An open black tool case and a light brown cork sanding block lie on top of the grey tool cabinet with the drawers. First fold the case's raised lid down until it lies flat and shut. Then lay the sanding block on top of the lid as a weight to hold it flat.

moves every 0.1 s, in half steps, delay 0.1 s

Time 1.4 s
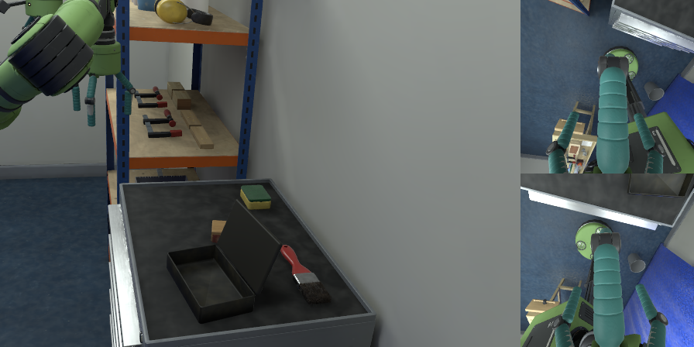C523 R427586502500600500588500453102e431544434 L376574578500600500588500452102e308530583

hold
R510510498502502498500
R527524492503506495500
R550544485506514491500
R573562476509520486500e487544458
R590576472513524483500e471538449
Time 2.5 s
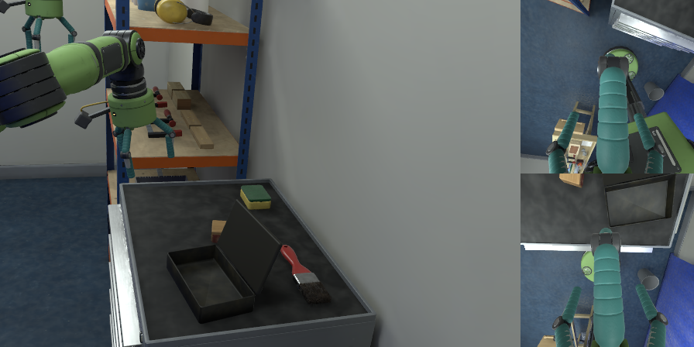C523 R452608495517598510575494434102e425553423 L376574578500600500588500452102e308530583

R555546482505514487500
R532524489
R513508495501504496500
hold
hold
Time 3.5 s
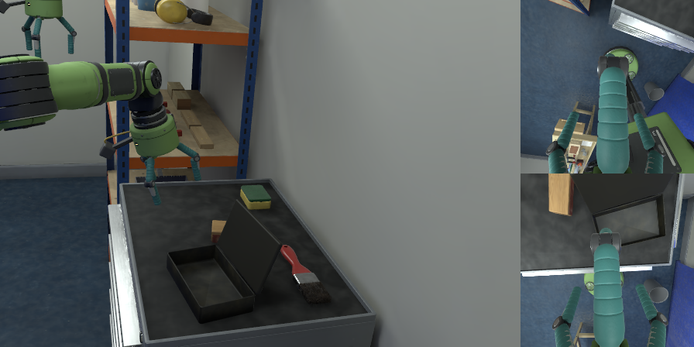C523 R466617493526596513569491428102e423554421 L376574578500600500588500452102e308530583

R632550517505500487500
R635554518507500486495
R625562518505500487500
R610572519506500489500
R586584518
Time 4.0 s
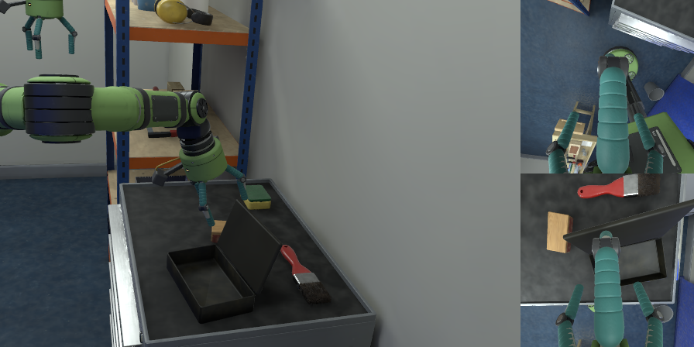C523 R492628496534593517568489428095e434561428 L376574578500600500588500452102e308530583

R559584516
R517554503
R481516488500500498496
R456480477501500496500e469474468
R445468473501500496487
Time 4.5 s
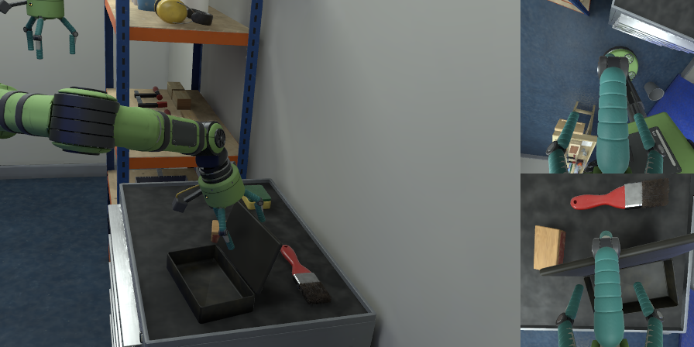C523 R500640498536592518568488427095e440566434 L377575578500600500588500452102e308530583

R443466473505500493500
R445474473504500491467
R443492471506500489500
R440512470506500489470
R440532470506500489500
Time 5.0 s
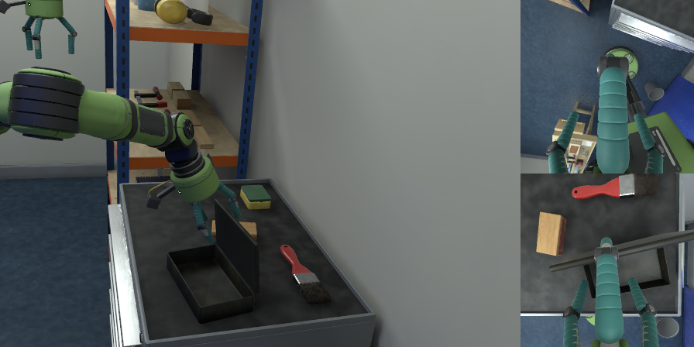C523 R488635492542589520567485427065e431559426 L376574578500600500588500452102e308530583

R443542471506500489506
R447552474506500491500
R452558478506500491500
R459564482505500493500e487536478
R466566485e494542481
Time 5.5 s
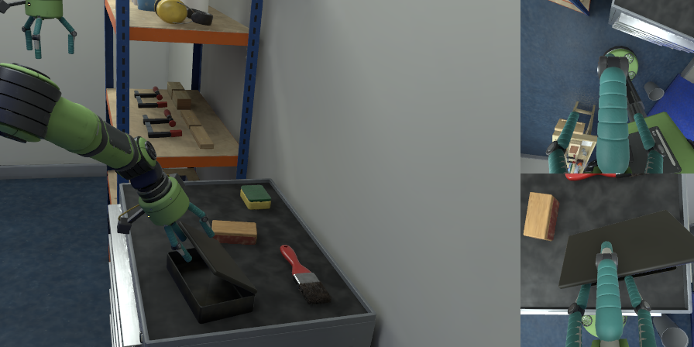C523 R477644486548584524565483426067e424558420 L376574578500600500588500452102e308530583

R475558489502500498500e502540491
R482548492
R487534495
R491522496
R491514496
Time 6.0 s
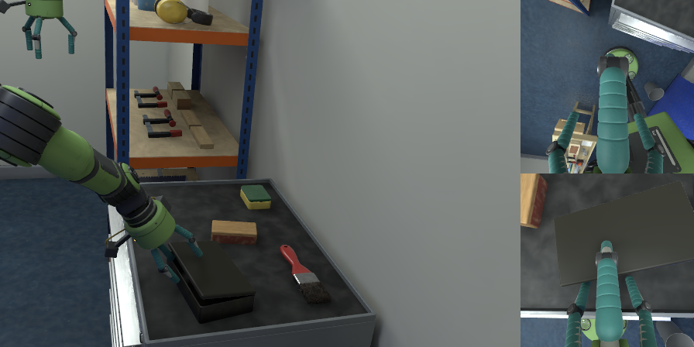C523 R472654484550583525565483426067e424565418 L376574578500600500588500452102e308530583

R491512494
R491512494
R492510493
hold
hold
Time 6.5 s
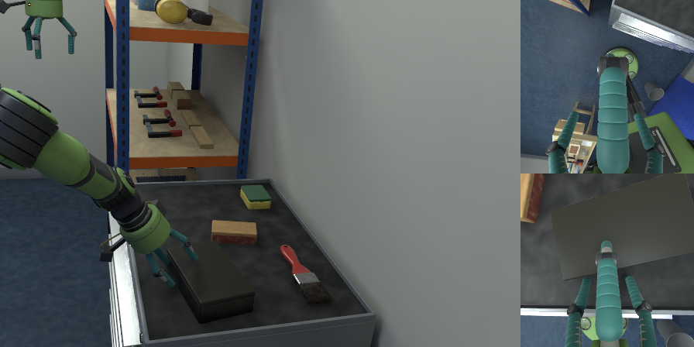C523 R470656483550583525565483426067e423566417 L376574578500600500588500452102e308530583

hold
R498500500
hold
hold
R493480495499506504505
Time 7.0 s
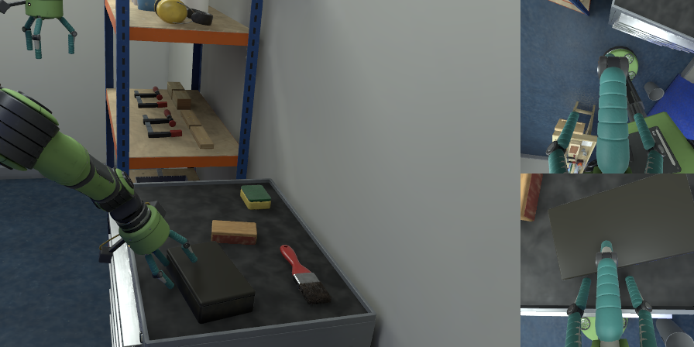C523 R470657483550583525565483426067e423566417 L376574578500600500588500452102e308530583

R489460494498512511513
R485438499498522519500
R491432514497528525505
R511446543498534529500e540490532
R534466573496536529505e576526551
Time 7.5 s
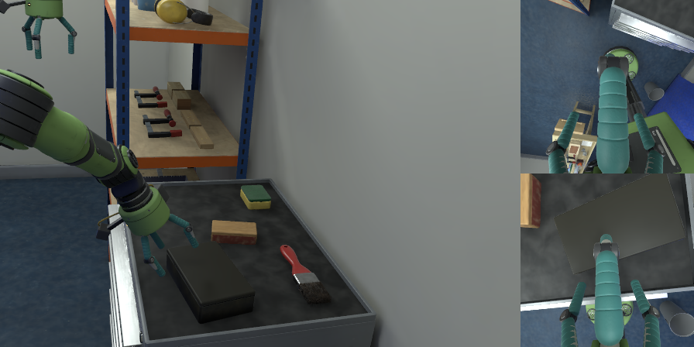C523 R468647483544588518557488419085e422559418 L376574578500600500588500452102e308530583

R556490598497536531500e607562577
R567502612497536531504e612576595
R571510620498534531500
R571510622498534529504
R569512622498534527500
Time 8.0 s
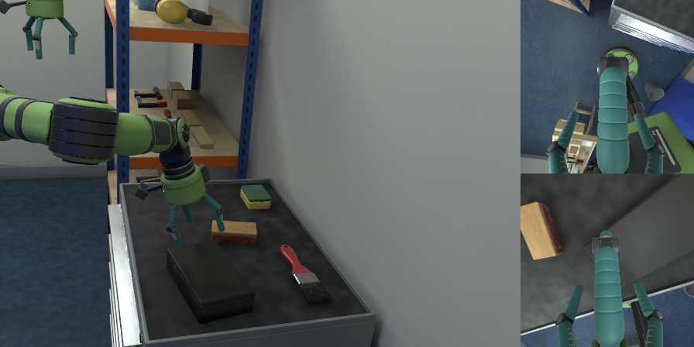C523 R480645503526596507536497407098e441569433 L377575578500600500588500452102e308531583

R569514620498534527500
R568526618498534527500e553580661
R567534612498534527500
R559540596497530523500
R547538576497524517500
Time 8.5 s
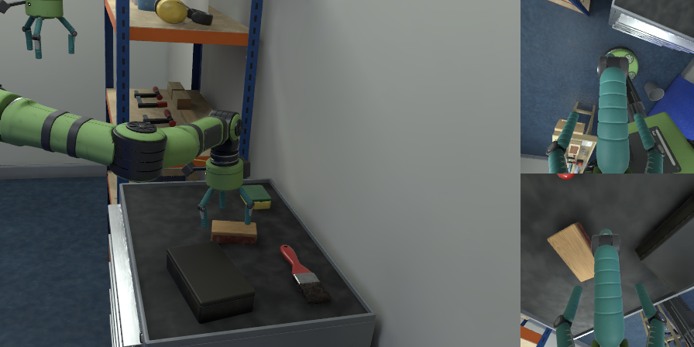C523 R494650528506600501513501401100e454588464 L376574578500600500588500452102e308530583

R528526545498514509500
hold
R509504502500502498500
hold
hold
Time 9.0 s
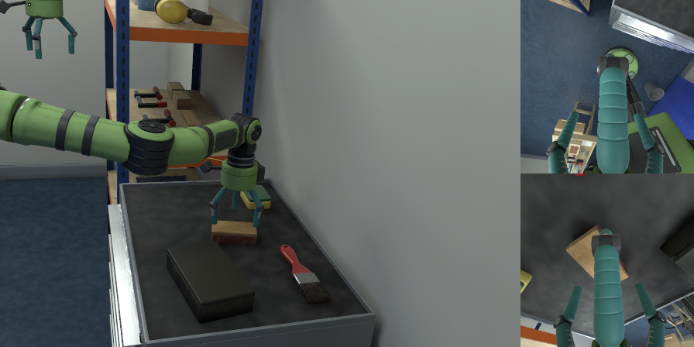C523 R499654536499600500505500400099e455593481 L376574578500600500588500452102e308530583

R502500500
hold
R500502500
R500514500
R500530502
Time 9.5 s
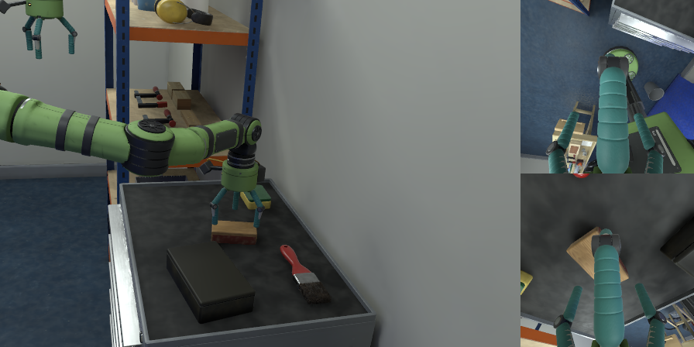C523 R499654536500600500504500400100e455593481 L376575578500600500588500452102e308530583

R500544502
R503550503
R502548500
R500540500
R500526500
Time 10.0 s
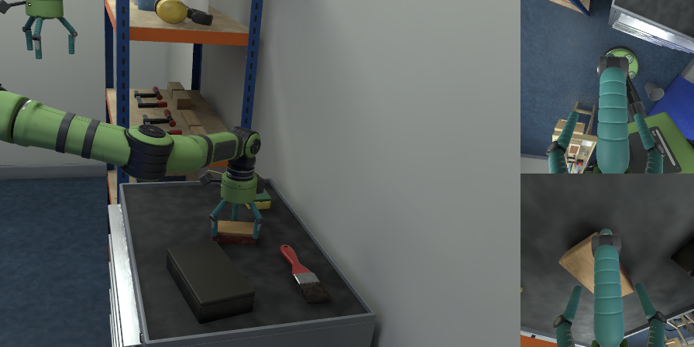C523 R499663536499600500504500400100e454596483 L376575578500600500588500452102e308530583

R500514500
hold
hold
R500500500
R500500500500502500460
R500500500500502500460
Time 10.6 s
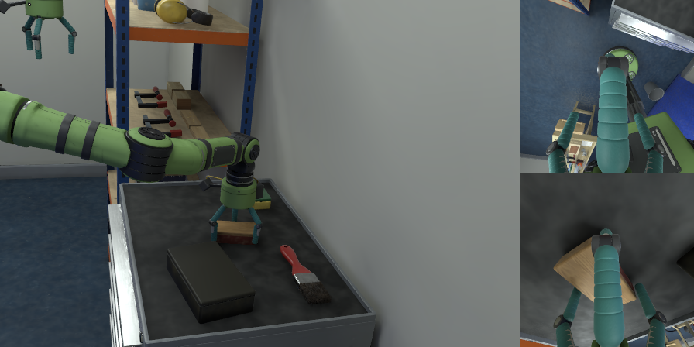C523 R499665536500600500505500400100e454597484 L376574578500600500588500452102e308530583

R500500500500500500460
hold
hold
hold
R500500500500500500460
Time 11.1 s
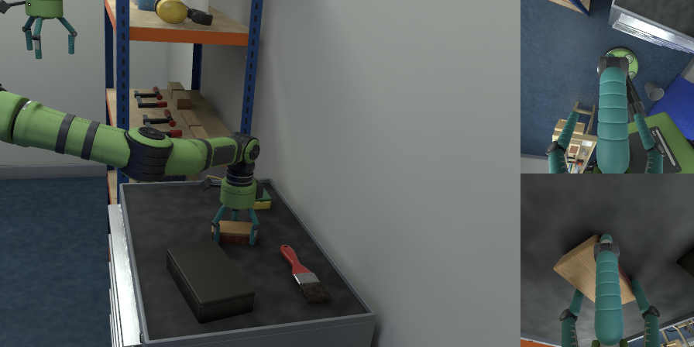C523 R499665536500600500504500400085e454597484 L376574578500600500588500452102e308530583

R500500500500500500490
R500500500500500500490
R500500500500500500490
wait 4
R500478498500504500500
R499452496500508500500
R498418490500520500500
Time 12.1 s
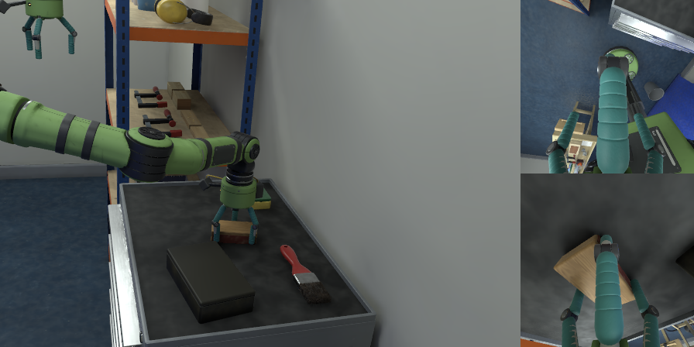C523 R499664536500600500503500400084e454597484 L376574578500600500588500452102e308530583

R494400483500530500500
R491402467500540500500
R486418454500544500500
R483442438500546500500
R481462428500546502500
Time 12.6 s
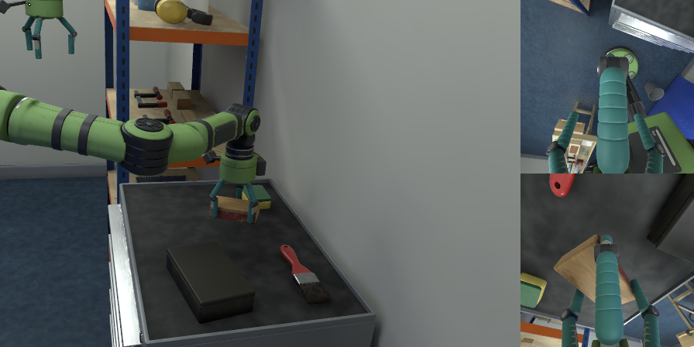C523 R497646530501600500480500402084e455590475 L376574578500600500588500452102e308530583

R479480419500546502500
R477490413500546502500
R474496409500546502500
R474498409500546502500
R474500409500548502500
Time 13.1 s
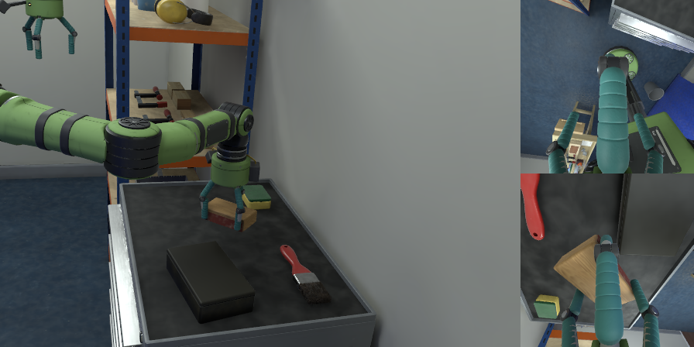C523 R493642513500600501449501414084e453584458 L376574578500600500588500452102e308530583

R474500409498548500500
R474502409498548500500
R474502409500546500500
R475508411500546502500
R476516415500544502500 L500500500
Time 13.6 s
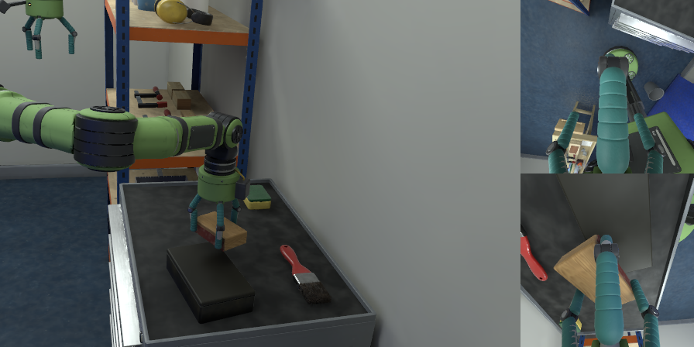C523 R488643495500600500423501436084e446575441 L376574578500600500588500452102e308530583

R480524427500538502500e466472456
R485526442500530500500e475482469
R491520465500518500500
hold
hold
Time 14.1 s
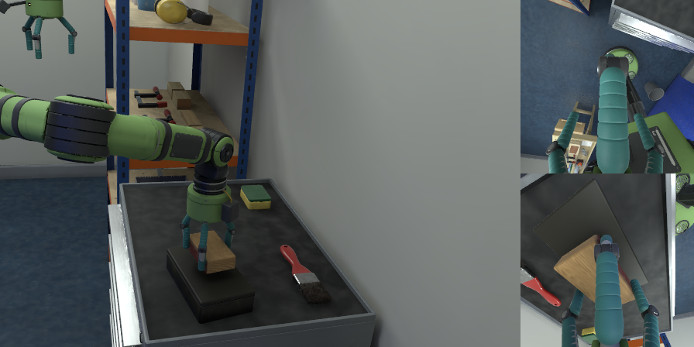C523 R484647482500600501411500455084e440569433 L376574578500600500588500452102e308530583

hold
R500500500
hold
R500508500
R500522500
R500532500
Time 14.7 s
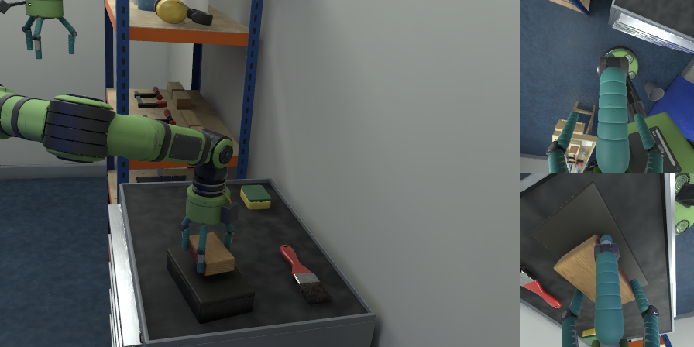C523 R484648482500600501411500455084e440569432 L376574578500600500588500452102e308530583

R500534500
R502526500
hold
hold
hold
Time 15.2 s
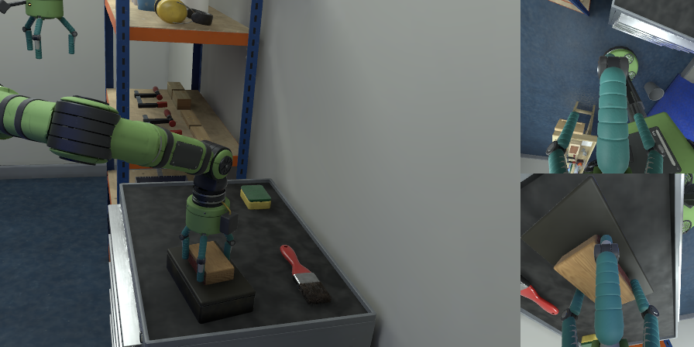C523 R485653482500600501411500455084e441570434 L376574578500600500588500452102e308530583

hold
R500504500500498500518
hold
hold
R500500500
R498496500
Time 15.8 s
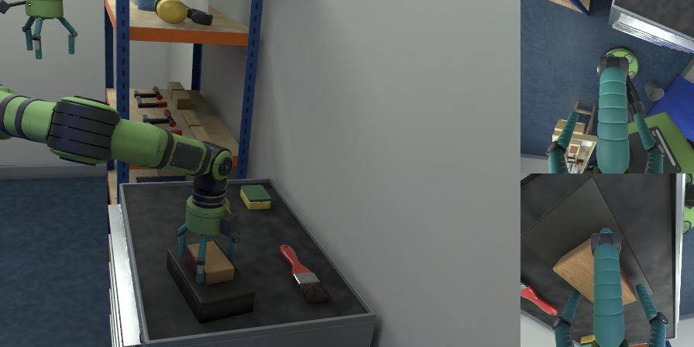C523 R485653482500600501411500454102e441570434 L376574578500600500588500452102e308530583

R498480500
R498460498
R497432497
R491410494
R472400485
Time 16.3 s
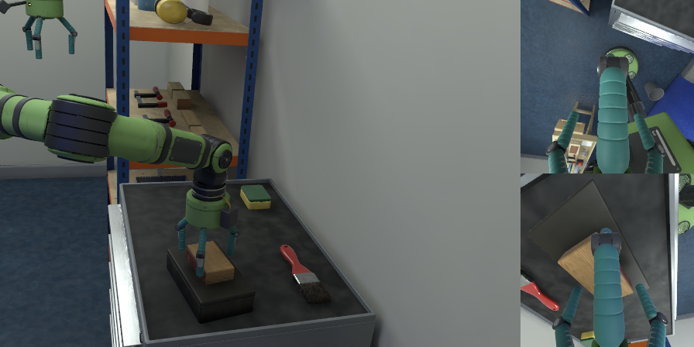C523 R484648482500600501411500454102e440568432 L376574578500600500588500452102e308530583

R452402478e454470457
R436412469
R431424466
R438440468
R450456476
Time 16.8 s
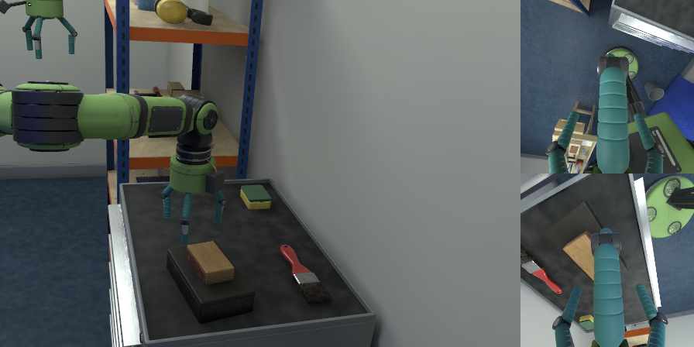C523 R475629477501600501411501454102e430562424 L376574578500600500588500452102e308530583

R470474486
hold
hold
R500500500
hold
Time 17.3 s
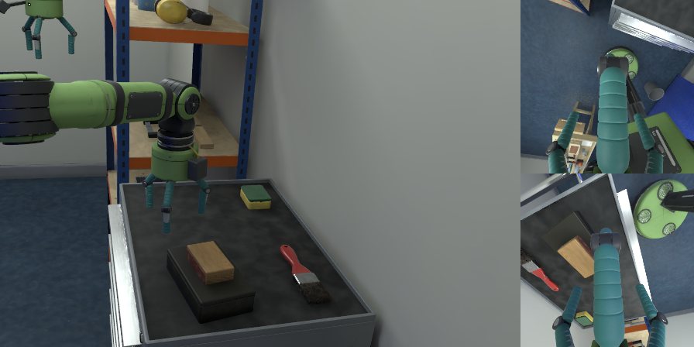C523 R469623474500600501411501454102e424559420 L376574578500600500588500452102e308530583

hold
hold
hold
hold
hold
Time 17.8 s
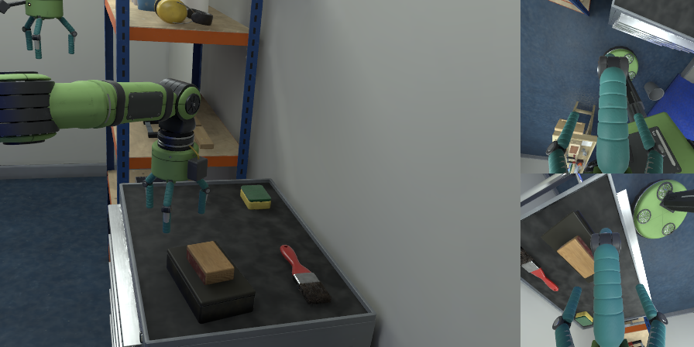C523 R469623474500600500411500454102e424559420 L376574578500600500588500452102e308530583

hold
hold
hold
hold
hold
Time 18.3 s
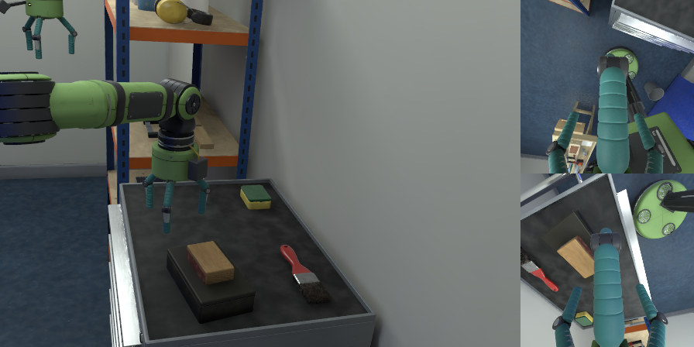C523 R469623474500600500411500454102e424559420 L376574578500600500588500452102e308530583

done
